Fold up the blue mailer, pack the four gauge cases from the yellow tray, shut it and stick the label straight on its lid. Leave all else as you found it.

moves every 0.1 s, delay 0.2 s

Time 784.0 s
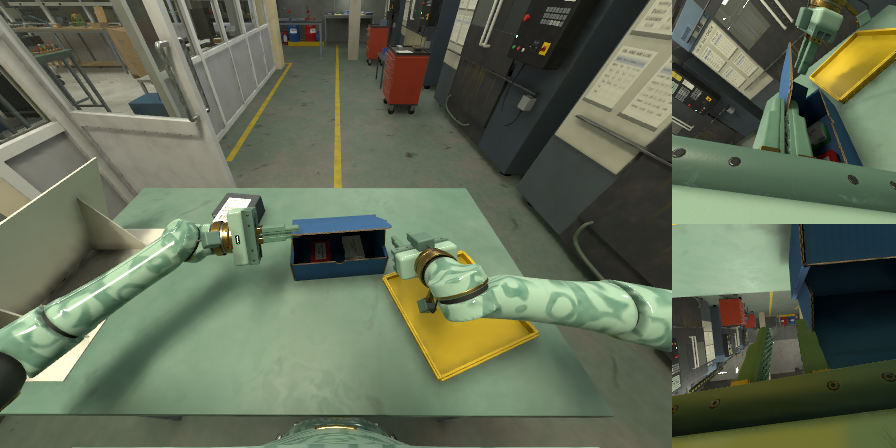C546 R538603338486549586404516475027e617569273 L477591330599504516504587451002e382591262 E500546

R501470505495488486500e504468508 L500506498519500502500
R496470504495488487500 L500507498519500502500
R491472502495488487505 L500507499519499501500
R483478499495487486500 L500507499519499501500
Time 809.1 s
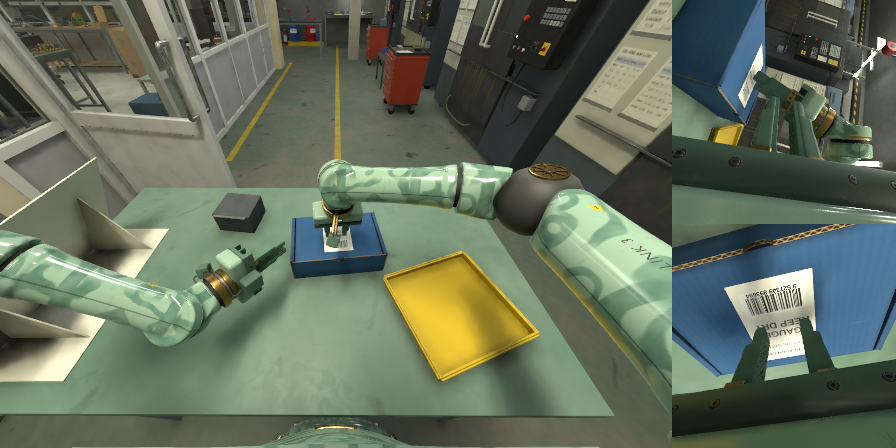C546 R497616351497596529401500489034e564550308 L466602330562513577503401514012e380545287 E500546

R501508492
R500508499
R500505500
R500504500
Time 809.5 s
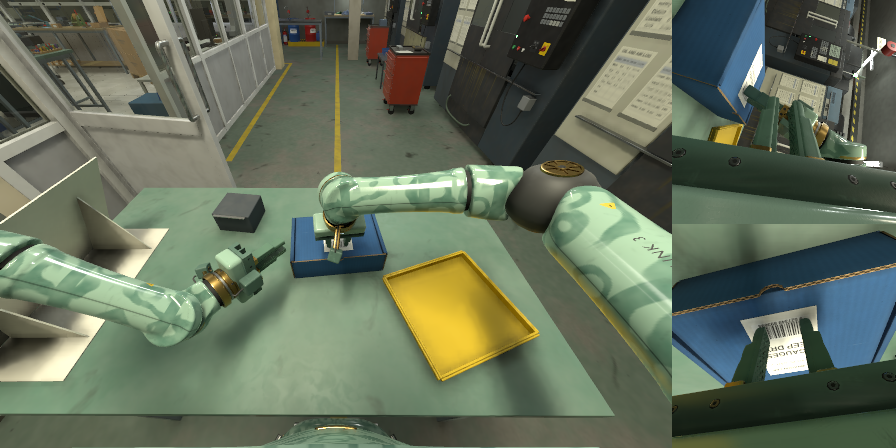C546 R498619346497596529401500489034e566550307 L466602330562513577503401514012e380545287 E500546

hold
hold
R500496500 L500500500500500500528
R501486500500500500506 L500500500
R503470500
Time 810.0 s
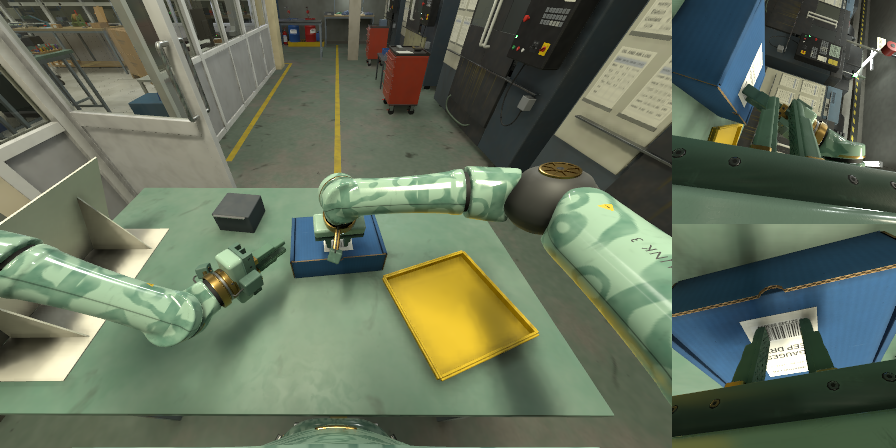C546 R498619346497596529401500489034e566550308 L466602330562513578503401514012e380545287 E500546

R507461498500500500511
R521466498
R535476499500500500516
R543484500
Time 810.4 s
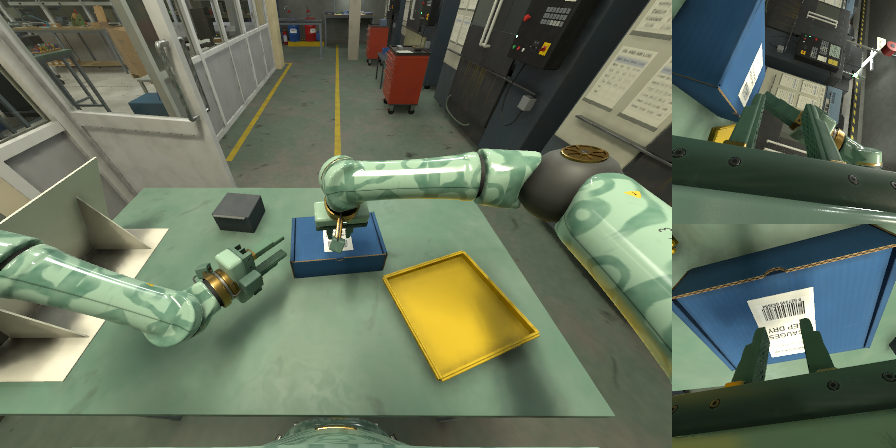C546 R500606345497596529401500489034e572542307 L466602330562512578503401513040e380545287 E500546

R546489500499500500505
R546491499
R546492499500500499505
R545492500
